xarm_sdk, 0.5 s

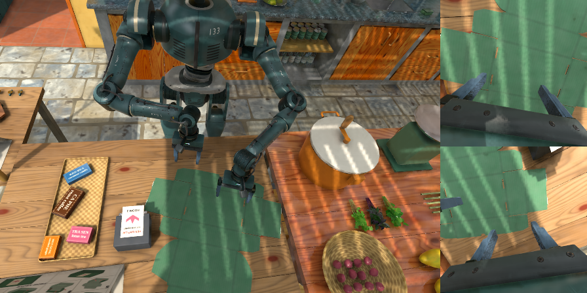R 461 -7 169, 20 -2 -98, -7 -100 1, 72. L 576 182 105, 20 -4 -98, -16 -99 0, 110. Base. Camera 991 22 1023, -57 10 -81, 0 99 12
right.set_servo_cartesian([461.1, -6.9, 169.5, 179.7, -11.8, -3.8])
right.set_gripper_position(553)
left.set_servo_cartesian([576.3, 182.3, 104.8, 179.7, -11.5, -9.2])
left.set_gripper_position(850)
base.move(0.0, 0.0, 0.0)

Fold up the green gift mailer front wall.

right.set_servo_cartesian([418.4, 90.3, 130.4, 180.0, -4.8, 3.0])
right.set_gripper_position(35)
left.set_servo_cartesian([614.1, 166.4, 27.4, 179.6, -7.4, -9.2])
base.move(-0.2, -0.3, 0.0)
